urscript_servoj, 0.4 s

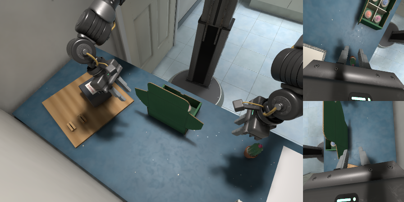R joints 90 2 -143 18 -17 75 -112, 743 -141 281, -4 54 -84, 100 6 0, 31. L joints 101 17 -131 49 -54 43 -134, 693 257 272, 1 -25 -97, -100 -6 0, 30. Torso joints 924. Base. Camera 1018 135 857, -43 -26 -86, -45 89 -4
servoj([1.5654, 0.0429, -2.4911, 0.3065, -0.3035, 1.3067, -1.9484]) # right
rq_move(182) # right
servoj([1.7610, 0.2988, -2.2850, 0.8570, -0.9482, 0.7519, -2.3446]) # left
rq_move(186) # left
set_torso([0.924])
set_base([0.000, 0.000, 0.0000])

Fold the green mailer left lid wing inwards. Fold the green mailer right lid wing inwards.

servoj([1.5318, 0.0220, -2.5202, 0.2269, -0.2296, 1.3540, -1.8824]) # right
servoj([1.7521, 0.2882, -2.3012, 0.8241, -0.9426, 0.7789, -2.3548]) # left
set_base([-0.034, 0.002, -0.1501])
